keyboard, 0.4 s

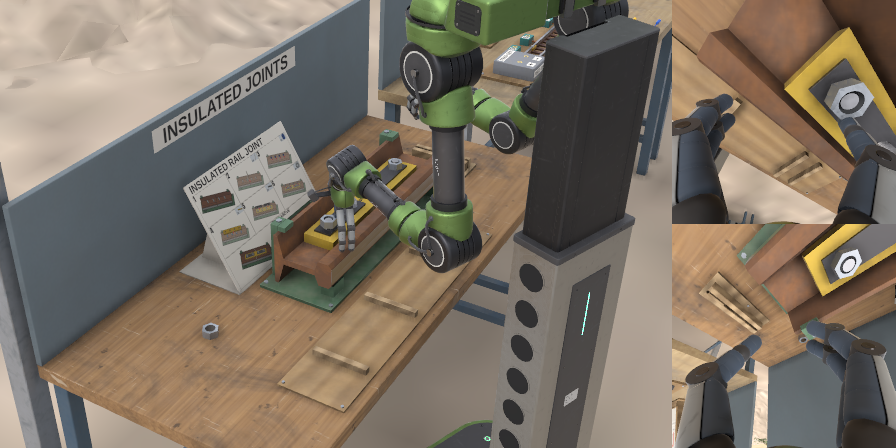R 251 1164 2419, -19 95 24, -87 -5 -48, 49, tips 0 -34 146, 12 33 147, -12 32 146. L 16 1275 1967, 0 100 0, -16 0 99, 116, tips 0 70 144, 12 -63 147, -12 -63 147. Base. Camera 1415, 0 54 84, 100 0 0

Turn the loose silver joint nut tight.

L> a42 f1 s8 x7 thumb 0 -5 1
